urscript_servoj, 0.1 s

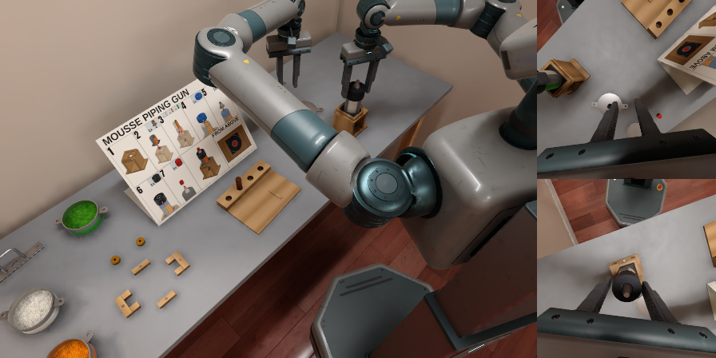R joints 95 16 -86 98 -85 95 -98, 573 6 173, 0 0 -100, -1 100 0, 70. L joints 108 33 -108 87 105 -84 46, 672 206 178, -1 1 -100, 8 100 0, 38. Torso joints 691. Base. Camera -221 516 888, 59 -15 -79, -29 -96 -3
servoj([1.6534, 0.2717, -1.4996, 1.7019, -1.4846, 1.6499, -1.7161]) # right
rq_move(116) # right
servoj([1.8779, 0.5684, -1.8782, 1.5146, 1.8378, -1.4602, 0.8064]) # left
rq_move(180) # left
set_torso([0.691])
set_base([0.000, 0.000, 0.0000])

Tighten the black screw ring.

servoj([1.6466, 0.2696, -1.4905, 1.6989, -1.4890, 1.6589, -1.9785]) # right
